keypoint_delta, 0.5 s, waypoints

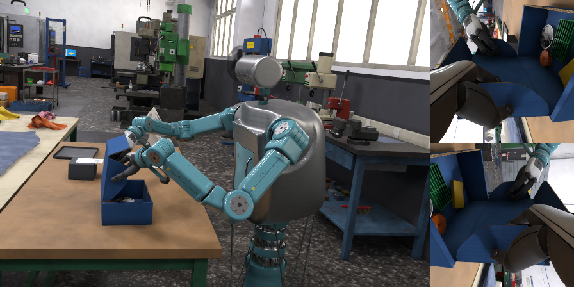R -360 416 1528, -64 68 -34, 29 -20 -94, 0, tips 17 40 122, 22 53 124, 4 54 122. L -298 414 1310, -73 68 -5, 25 20 -95, 0, tips 17 -41 122, 26 -52 123, 4 -55 124. Base. Camera 577, 2 20 98, 100 -9 0

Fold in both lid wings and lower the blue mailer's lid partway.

R552561513453430487456431487t502521490i498487493m501500500 L552563518454430488457431488t501480491i494515492m500503499 B500500500
